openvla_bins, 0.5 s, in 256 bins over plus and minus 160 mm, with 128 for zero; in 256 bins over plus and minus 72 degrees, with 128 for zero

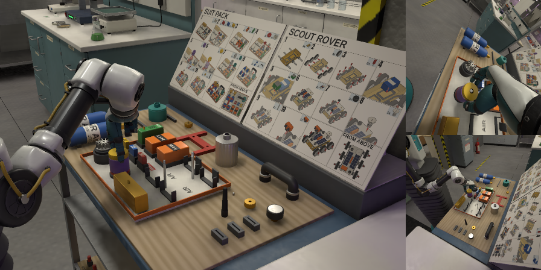R -204 38 1050, 1 91 41, -31 -39 87, 53, tips 15 12 125, 24 79 126, 6 79 125, -10 43 57, -22 41 51. Base. Camera 535, 0 -91 -42

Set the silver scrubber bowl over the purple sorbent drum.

128 123 125 128 128 128 155 128 130 128 128 128 128 128 128 128 128 128 132 128 128 131 128 128 128
